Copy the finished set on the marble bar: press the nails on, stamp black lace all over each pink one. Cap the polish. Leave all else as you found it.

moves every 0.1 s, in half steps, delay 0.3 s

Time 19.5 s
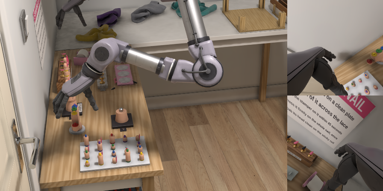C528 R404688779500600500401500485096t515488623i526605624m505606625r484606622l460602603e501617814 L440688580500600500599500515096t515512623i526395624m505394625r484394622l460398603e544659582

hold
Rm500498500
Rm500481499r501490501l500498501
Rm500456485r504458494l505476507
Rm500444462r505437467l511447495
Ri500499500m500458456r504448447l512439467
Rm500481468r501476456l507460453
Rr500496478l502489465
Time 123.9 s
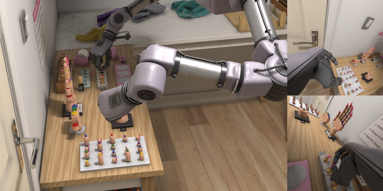C528 R442722727495600495443493418001t515534608i522555609m505545563r488542556l472540551e523633765 L479659534506569572599485507023t515480625i523427625m505457574r489460566l473462559e581632514

R491510517504464495500
R501512506504482495500
R501506502
hold
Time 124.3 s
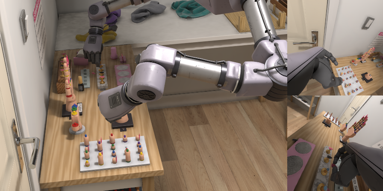C528 R436721736498600499490498401001t515533608i522555609m505545563r488542556l472540551e509640757 L478659534506569572599485507023t515480625i523427625m505457574r489460566l473462559e581632514

hold
hold
R509506499
R517512502
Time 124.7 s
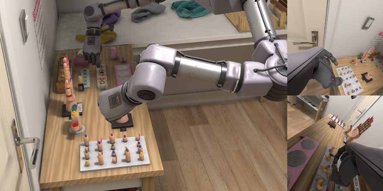C528 R436723737500600500498500400001t515533608i522555609m505545563r488542556l472540551e506642754 L479659534506569572599485507023t515480625i523427625m505457574r489460566l473462559e581632514

R516514504500498500500
R511512503
R503510501
Rt501505498i500496498r500501500
R500502500t500502499i500498499r500501500
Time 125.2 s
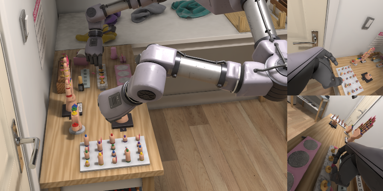C528 R439725737500600500498500400001t515533608i522555609m505545563r488542556l472540551e508643754 L479659534506569572599484507023t515480625i523427625m505457574r489460566l473462559e581632514

Rt500499500i500501500r500499500
Rr500499500
Rt500498500i500501500
Rt500497500i500505500m500499503r500499503l500499502
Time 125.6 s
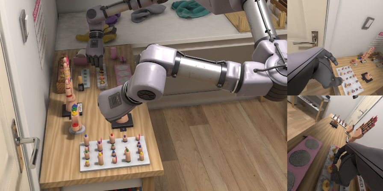C528 R439726737500600500499500400001t515534608i522555609m505545563r488543556l472540551e508643754 L479659534506569572599485507023t515480625i523427625m505457574r489460566l473462559e581632514

Rt500494500i501508500m500499506r500499505l500499504
Ri501508500r500499507l500499504
Rt500498501m500500506r500499506l500499505
Rm500500506r500499505l500499504
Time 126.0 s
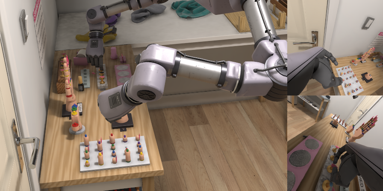C528 R439726737500600500499500400004t515532608i522557609m505545563r488542556l472540551e508643754 L479659534506569572599485507023t515480625i523427625m505457574r489460566l473462559e581632514

Rl500499504
hold
Rm500500501
hold
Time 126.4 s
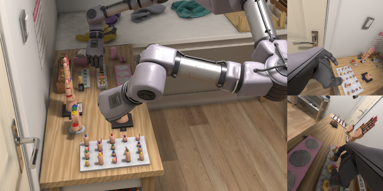C528 R439726737500600500499500400011t515528609i522564609m505544571r489540564l473538557e508643754 L479659534506569572599485507023t515480625i523427625m505457574r489460566l473462559e581632514

hold
R499494505504500500500
R497486511512500500500
R493488516519498501500
R494496517521498500500
R494506510513498499500
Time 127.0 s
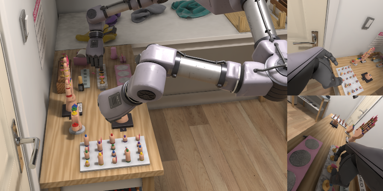C528 R439726737500600501499501400011t515528609i522565609m505544574r489540566l473538559e508643754 L479659533506569572599485507023t515480625i523427625m505457574r489460566l473462559e581632514

R498514504
R501516502
R500516504i500501502
R502520508
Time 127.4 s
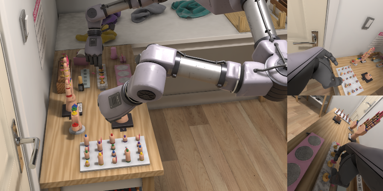C528 R438724741500599513500513401011t515528609i522565609m505544574r489540566l473538559e509643754 L479659534506569572599485507023t515480625i523427625m505457574r489460566l473462559e581632514

R502520508i500502504
R502518511i500502506
Ri500503507
Ri500503508
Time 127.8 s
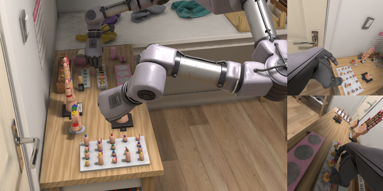C528 R438726741500599513500513401010t515528609i522563606m505544574r489540566l473538559e508645752 L479659533506569572599485507023t515480625i523427625m505457574r489460566l473462559e581632514

Ri500504509
Ri500505509
Ri500505510
Ri500506510
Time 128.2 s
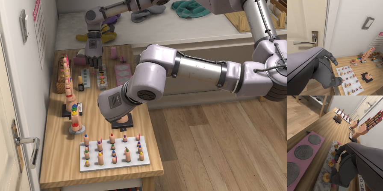C528 R438727740500599512500512401010t515529609i522563605m505544574r489540566l473538559e508645752 L479659533506569572599485507023t515480625i523427625m505457574r489460566l473462559e581632514

hold
R502518511
R502506508
R502490508505500501500t500498499i500508508
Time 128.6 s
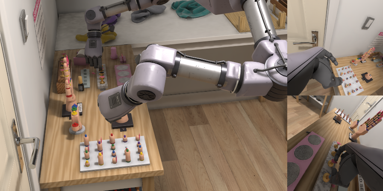C528 R438726740501599512500512401010t515529609i522563607m505544574r489540566l473538559e508644752 L479659533506569572599485507023t515480625i523427625m505457574r489460566l473462559e581632514

R497470511508500502500t500495499i501513506
R489454518513496502500t500491500i501516502
R471452542523492500500t501491500i501510497
R457466566533488502500t500489504i500506498
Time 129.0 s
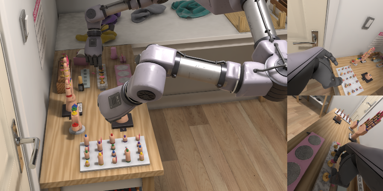C528 R438724741500599513500513401011t515528609i522565612m505544574r489540566l473538559e508643754 L478659534506569572599485507023t515480625i523427625m505457574r489460566l473462559e581632514

R452504574540484502500t500489507i500505503
R458542568540484502500t499488512i500507509
R471556542531488501500t500488513i500506511
R483546523520492502500t500491509i500507508
